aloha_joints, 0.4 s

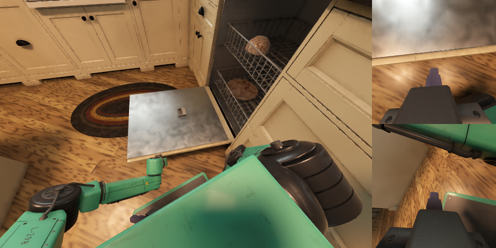R joints 20 23 -115 106 -47 -54 134, 177 160 345, 45 69 -57, 23 -71 -67, 0. L joints 52 16 -123 83 18 -46 98, 391 -18 196, 36 -15 -92, -29 -95 4, 0. Torso joints 325. Camera 115 -33 945, 50 -26 -83, -46 -89 0
[0.914, 0.280, -2.155, 1.445, 0.308, -0.811, 1.714, 0.00, 0.345, 0.405, -2.003, 1.855, -0.821, -0.938, 2.335, 0.00, 0.325]

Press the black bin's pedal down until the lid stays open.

[0.929, 0.294, -2.153, 1.481, 0.313, -0.828, 1.712, 0.00, 0.346, 0.409, -1.999, 1.880, -0.808, -0.950, 2.313, 0.00, 0.282]
